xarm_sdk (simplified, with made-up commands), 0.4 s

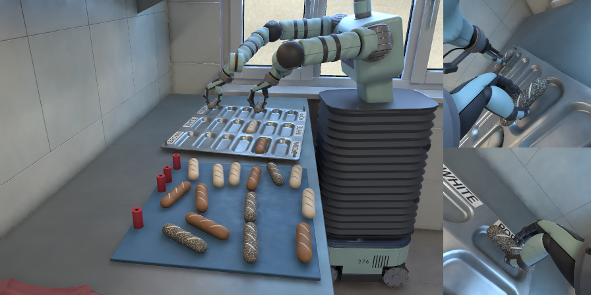R 664 -32 810, 0 0 -100, 97 -24 0, 26, tips 13 19 104, 18 57 106, 3 58 105. L 470 14 812, 0 0 -100, -98 21 0, 25, tips 13 -19 105, 18 -57 106, 3 -57 105. Base. Camera 559 1571 1270, 4 -92 -39, -100 -4 -1
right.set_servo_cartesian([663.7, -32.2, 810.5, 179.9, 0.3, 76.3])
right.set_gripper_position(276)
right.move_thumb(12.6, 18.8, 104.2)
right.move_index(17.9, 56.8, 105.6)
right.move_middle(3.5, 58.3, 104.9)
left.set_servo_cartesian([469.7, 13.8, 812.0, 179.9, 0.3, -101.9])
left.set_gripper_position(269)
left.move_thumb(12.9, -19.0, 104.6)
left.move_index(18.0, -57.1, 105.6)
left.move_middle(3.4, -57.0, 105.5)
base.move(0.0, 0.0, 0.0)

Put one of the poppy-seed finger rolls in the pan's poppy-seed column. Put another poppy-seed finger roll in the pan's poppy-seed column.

right.set_servo_cartesian([663.7, -32.2, 800.3, 179.6, 0.2, 76.4])
right.set_gripper_position(116)
right.move_thumb(12.2, 21.7, 103.3)
right.move_index(17.8, 54.4, 105.1)
right.move_middle(3.5, 57.8, 104.7)
left.set_servo_cartesian([467.7, 12.1, 802.3, 180.1, -0.2, -102.3])
left.set_gripper_position(114)
left.move_thumb(12.9, -21.5, 103.5)
left.move_index(17.9, -55.3, 104.5)
left.move_middle(3.4, -55.8, 105.1)
base.move(0.0, -0.1, 0.0)
